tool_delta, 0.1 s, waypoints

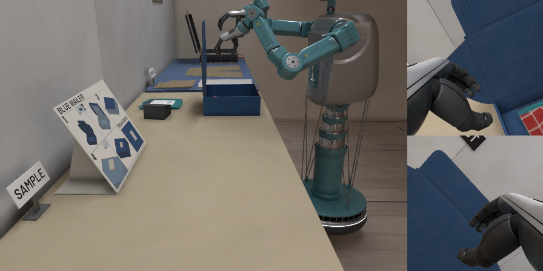R 116 98 1897, -47 88 2, -88 -47 -6, 43, tips 15 18 124, 21 76 125, 4 76 125. L 103 193 1678, -9 95 31, 99 7 8, 42, tips 15 -18 124, 21 -75 125, 4 -75 125. Base. Camera 503, -1 34 94, 100 2 0

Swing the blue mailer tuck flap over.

R500556474498500508501t500500500i500499500m500499500 L482470459497514484501t500500500i500500500m500500500 B500500500
